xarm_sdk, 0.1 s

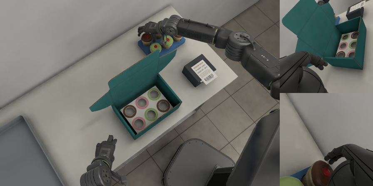R 710 -333 85, 14 2 -99, 98 14 14, 70, tips 13 -2 104, 20 80 106, 5 81 105, -9 34 55, -18 32 50. L 499 239 238, 0 0 -100, -47 88 0, 79, tips 13 7 104, 20 -85 106, 5 -85 106, -8 -34 56, -18 -32 50. Base. Camera 371 253 1139, 18 -28 -94, -83 -55 1
right.set_servo_cartesian([710.5, -333.0, 85.2, 172.1, -0.1, 98.0])
right.set_gripper_position(737)
right.move_thumb(12.7, -1.9, 104.3)
right.move_index(19.8, 80.5, 105.6)
right.move_middle(5.1, 80.7, 105.3)
right.move_ring(-8.6, 34.0, 55.2)
right.move_little(-17.7, 32.5, 50.2)
left.set_servo_cartesian([499.3, 238.5, 237.6, -179.9, -0.3, -152.0])
left.set_gripper_position(836)
left.move_thumb(12.8, 6.6, 104.4)
left.move_index(20.0, -85.3, 105.5)
left.move_middle(5.3, -85.3, 105.7)
left.move_ring(-8.0, -34.1, 55.5)
left.move_little(-17.6, -32.5, 49.7)
base.move(0.0, 0.0, 0.0)

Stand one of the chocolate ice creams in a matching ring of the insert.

right.set_servo_cartesian([709.9, -333.0, 77.4, 172.1, 0.0, 98.0])
right.set_gripper_position(734)
right.move_thumb(12.9, -1.9, 104.3)
right.move_index(19.8, 79.8, 105.4)
right.move_middle(5.2, 80.8, 105.3)
right.move_ring(-8.6, 34.0, 55.1)
right.move_little(-17.4, 32.5, 50.4)
left.set_servo_cartesian([499.1, 238.6, 237.6, -179.9, -0.3, -152.0])
left.set_gripper_position(833)
left.move_thumb(12.8, 6.7, 104.8)
left.move_middle(5.3, -85.5, 105.7)
left.move_ring(-8.1, -34.2, 54.8)
left.move_little(-17.4, -32.4, 49.6)
base.move(0.0, -0.1, 0.0)
